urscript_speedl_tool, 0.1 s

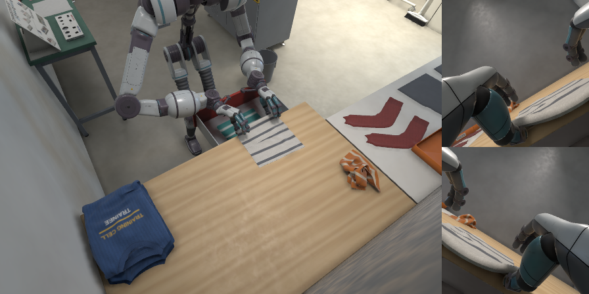R 109 1133 872, 48 62 -63, 37 -79 -49, 59, tips 21 17 154, 30 96 155, 6 96 154. L 281 1131 978, 33 61 -72, -26 79 55, 58, tips 22 -18 153, 30 -96 155, 6 -96 154. Base. Camera 1971, 0 83 56, 100 0 0

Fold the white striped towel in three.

speedl(in_tool([0.000, 0.000, 0.000, 0.00, 0.00, 0.00]), a=5) # right
rq_move(139) # right
set_thumb([0.000, 0.000, 0.000]) # right
set_index([0.000, 0.000, 0.000]) # right
set_middle([0.000, 0.000, 0.000]) # right
speedl(in_tool([-0.004, -0.001, -0.002, 0.00, 0.00, 0.00]), a=5) # left
rq_move(139) # left
set_thumb([0.000, -0.009, 0.001]) # left
set_index([0.000, 0.000, 0.000]) # left
set_middle([0.000, 0.000, 0.000]) # left
set_base([0.000, 0.000, 0.00])
